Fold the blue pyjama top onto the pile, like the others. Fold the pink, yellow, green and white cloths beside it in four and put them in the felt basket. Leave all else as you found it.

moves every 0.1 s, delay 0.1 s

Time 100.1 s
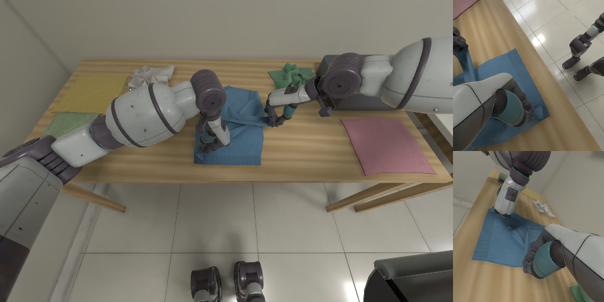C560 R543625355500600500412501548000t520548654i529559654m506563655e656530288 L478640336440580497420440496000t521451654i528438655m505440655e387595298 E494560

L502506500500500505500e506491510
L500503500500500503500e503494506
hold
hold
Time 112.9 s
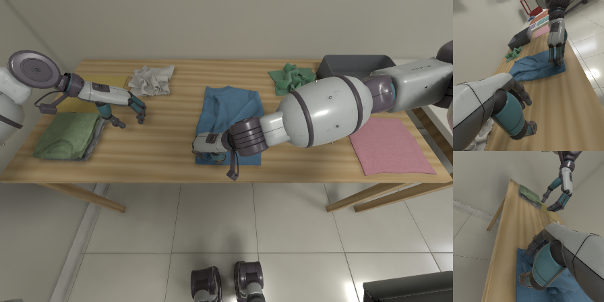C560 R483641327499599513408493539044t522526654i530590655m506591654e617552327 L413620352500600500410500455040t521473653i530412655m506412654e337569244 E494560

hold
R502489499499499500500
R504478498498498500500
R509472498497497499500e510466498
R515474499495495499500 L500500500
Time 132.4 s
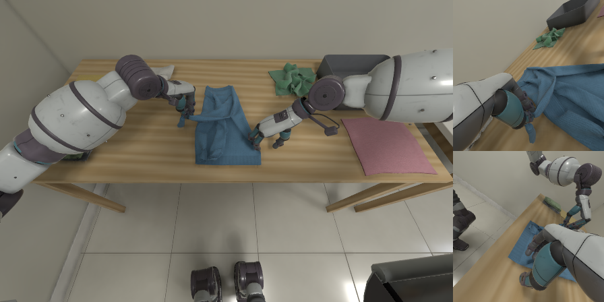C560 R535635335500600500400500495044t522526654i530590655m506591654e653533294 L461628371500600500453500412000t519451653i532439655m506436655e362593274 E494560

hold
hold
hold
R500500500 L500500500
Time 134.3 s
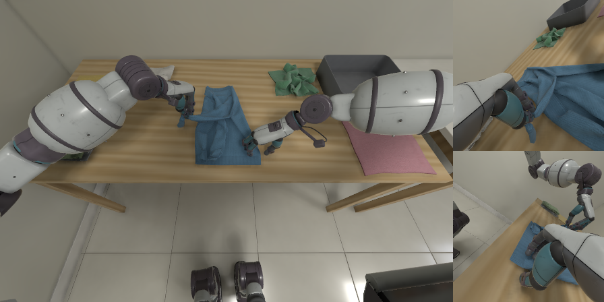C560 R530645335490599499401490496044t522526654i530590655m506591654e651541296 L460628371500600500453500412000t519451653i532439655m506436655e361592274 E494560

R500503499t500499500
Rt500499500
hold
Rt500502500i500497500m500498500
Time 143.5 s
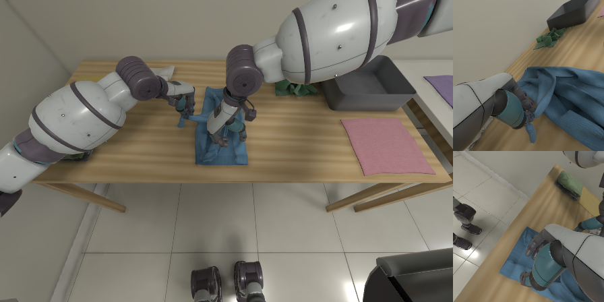C560 R506623335539592501408539501041t522527653i530588654m506589654e613517329 L461629371500600500453500412000t519451653i532439655m506436655e362592274 E494560

R540490521501505514500e560514454
R538495521501507511500e546514460
R537499522501509507500e535510466
R536501523501510505500
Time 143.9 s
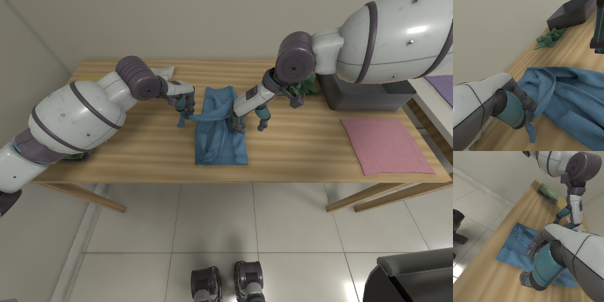C560 R522618344520598500402519509041t522527653i530588654m506589654e638521311 L460628371500600500453500412000t519451653i532439655m506436655e361592274 E494560

R536500525501511505500
R537502525501511505500
R538501526501511504500e519507475
R539502528501510504500e516506477
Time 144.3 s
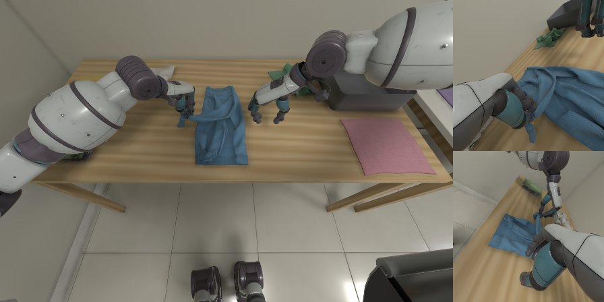C560 R537618354511599499404511524041t522527653i530588654m506589654e650526298 L461628371500600500453500412000t519451653i532439655m506436655e362592274 E494560

R540502530501510505500e515506478
R541504531501511505500
R541505530501511504500
R534502526502509503500
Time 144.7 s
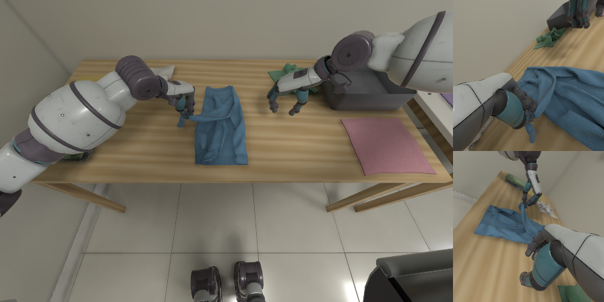C560 R553619367504600498408504539041t522527653i530588654m506589654e656528288 L461628371500600500453500412000t519451653i532439655m506436655e362592274 E494560

R525503519501506502500
R513503510
R504501503501501500500
hold
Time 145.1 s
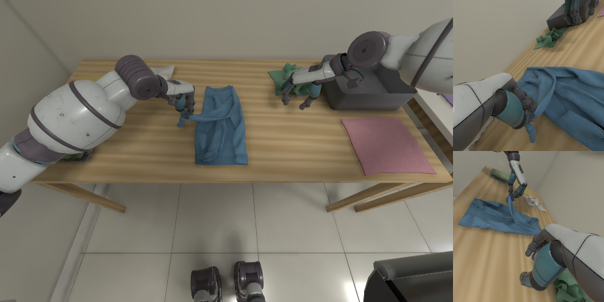C560 R564620375500600499412501547041t521527653i530588654m506589654e658531285 L460628371500600500453500412000t519451653i532439655m506436655e361592274 E494560

hold
hold
hold
hold
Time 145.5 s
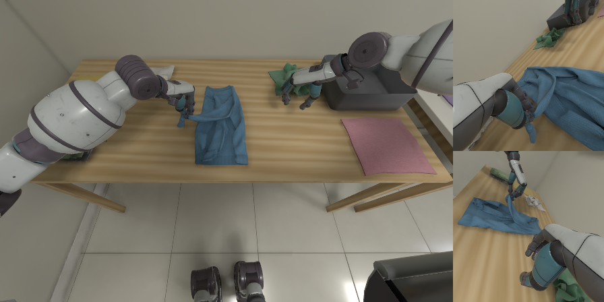C560 R564620375500600500412500548041t521527653i530588654m506589654e659531284 L461628371500600500453500412000t519451653i532439655m506436655e361592274 E494560

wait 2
L505495500
L510489499500499500500
L516484498500498500500
L520481497500498500500
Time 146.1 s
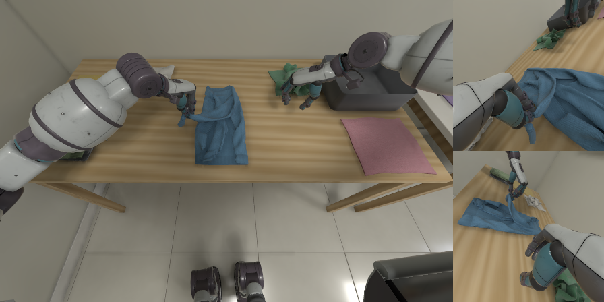C560 R564620375500600500412500548041t521527653i530588654m506589654e659531284 L463626371500600500453500412000t519451653i532439655m506436655e363592276 E494560

L523480497500498500500
L523482497500498500500
L523486496500498500500
L523488495500498501500
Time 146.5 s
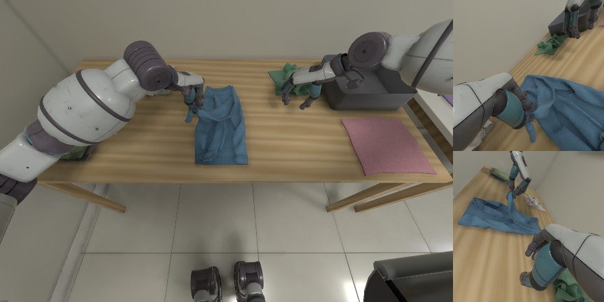C560 R564620375500600500412500548041t521527653i530588654m506589654e659531284 L472618370500600500456500410000t519451653i532439655m506436655e368592282 E494560

L523491495500497501500
L524494495500497500500e516501514
L525498495500498500500
L526500495500498500500
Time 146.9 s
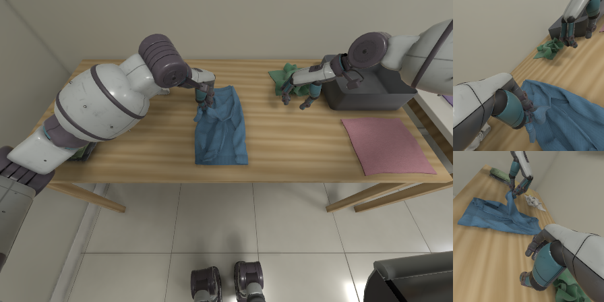C560 R564620375500600500412500548041t521527653i530588654m506589654e658531284 L482614368500600500460500408000t519451653i532439655m506436655e375594289 E494560

L528504494500497500500
L530504493500497500500
L530506493500497500500
L529508492500497500500
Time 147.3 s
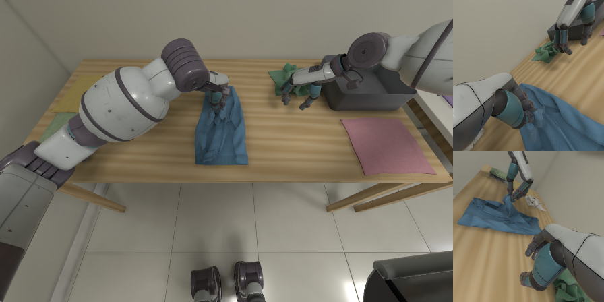C560 R564621375500600500412500548041t521527653i530588654m506589654e658531284 L493615365500600500463500407000t519451653i532439655m506436655e384597294 E494560

L525510491500497500500
L520510490e515507504
L513512488500498500500e508507500
L508514487
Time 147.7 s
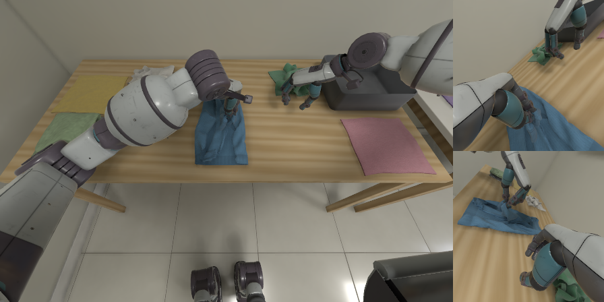C560 R564621375500600500412500548041t521527653i530588654m506589654e658531284 L504619362500600500467500406000t519451653i532439655m506436655e392601297 E494560

L505519485
L504522485
L503524484
L502524484
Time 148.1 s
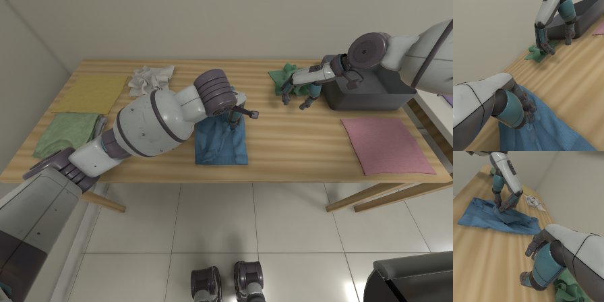C560 R564620375500600500412500548041t521527653i530588654m506589654e659531284 L507627356500600500468500405000t519451653i532439655m506436655e394606294 E494560

L499523484e494509487
L497521485
L497517487
L497513491
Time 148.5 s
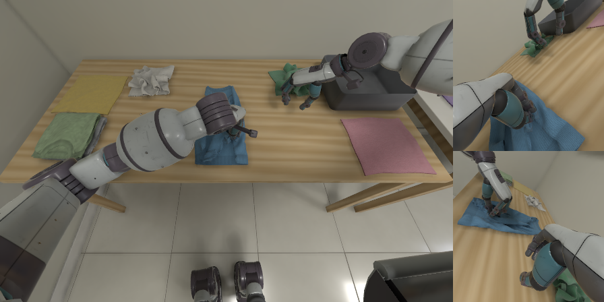C560 R564620375500600500412500548041t521527653i530588654m506589654e658531284 L507636349500600500468500405000t519451653i532439655m506436655e391610288 E494560

L498506496
hold
L500500500
hold
hold
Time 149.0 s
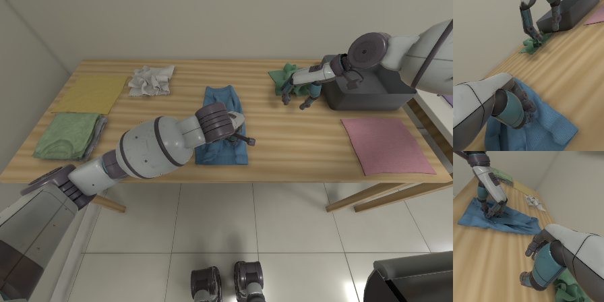C560 R564620375500600500412500548041t521527653i530588654m506589654e659531284 L506640346500600500468500405000t519451653i532439655m506436655e390612286 E494560

Lt505472489i496519492
Lt504484493i497508496m500501497
Lt503506499i498488501m500488500
L500500499t502522500i500476500m500481500
Lt503525501i499473500m500476500
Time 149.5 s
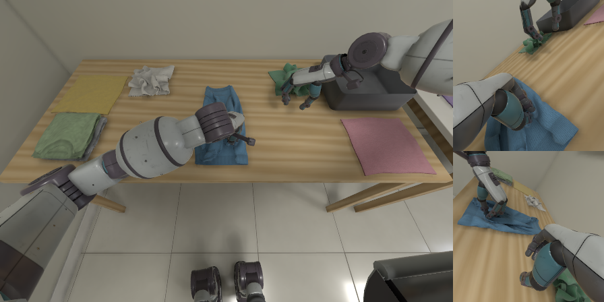C560 R564620375500600500412500548041t521527653i530588654m506589654e659531284 L506640346500600500468500405000t519453652i530434655m506430654e390612286 E494560

Li499480499m500484500
Lt500507500
Lt500501500i500497500
Lt500499500
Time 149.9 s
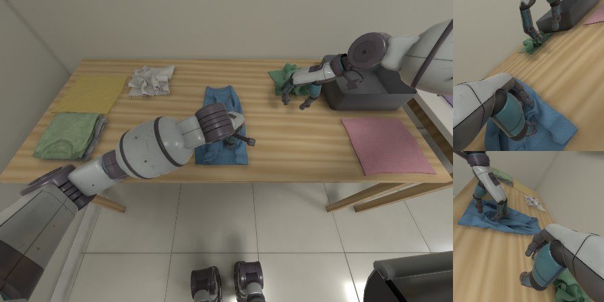C560 R564620375500600500412500548041t521527653i530588654m506589654e659531284 L506640346500600500468500405045t521475653i530410654m506410654e390612285 E494560

hold
Li500501500
L500499500
hold
L499499499
L499499499
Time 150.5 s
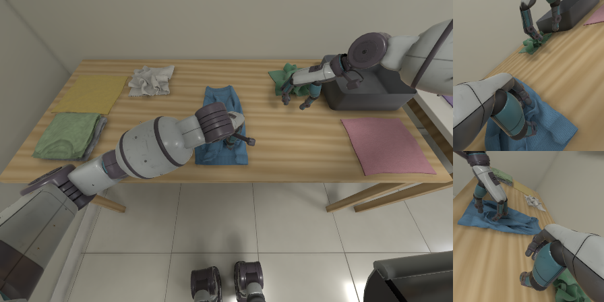C560 R564620375500600500412500548041t521527653i530588654m506589654e659531284 L506639346500600500468500405044t521474653i530410655m506410654e390612286 E494560

L499499499
hold
L499499500
L500498499
L500498499
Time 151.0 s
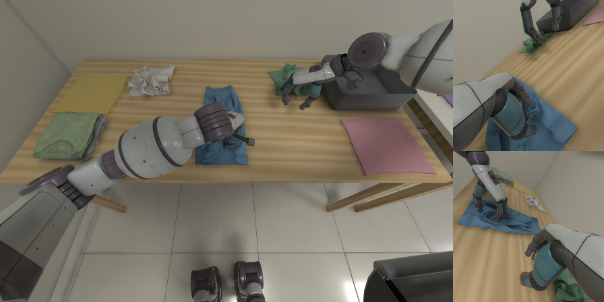C560 R564620375500600500412500548041t521527653i530588654m506589654e659531284 L506639346500600500468500405044t521474653i530410655m506410654e390612285 E494560

hold
hold
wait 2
L499489500
L499477501
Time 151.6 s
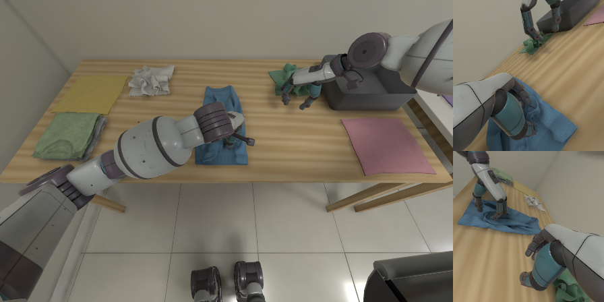C560 R564620375500600500412500548041t521527653i530588654m506589654e659531284 L506638345500600500468500405044t521474653i530410655m506410654e390612285 E494560

L498470503e500487513
L495472504500501500500e497485512
L487477510500503500500
L479484514500505500500
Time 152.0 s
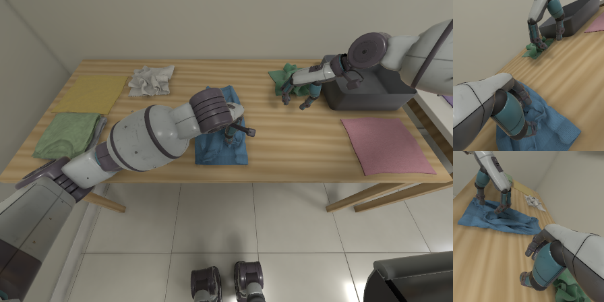C560 R564620375500600500412500548041t521527653i530588654m506589654e658531284 L504627347500600500468500405044t521474653i530410655m506410654e389607290 E494560

L469488520500505500500
L462489525500504500500
L457491530500504500500
L455493532500505500500e469477488
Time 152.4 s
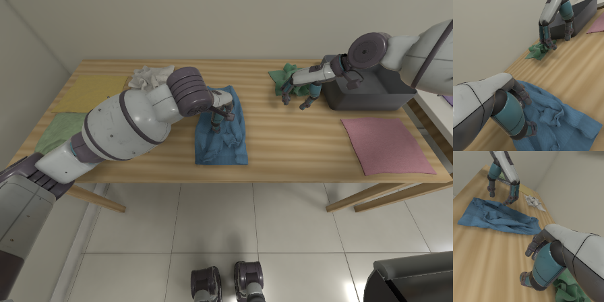C560 R564620375500600500412500548041t521527653i530588654m506589654e659531284 L492622355500600500461500408044t521474653i530410655m506410654e379600288 E494560

L456495534500505500500e472478489
L458496535500505499500
L463498534500505499500
L469499534500505500500
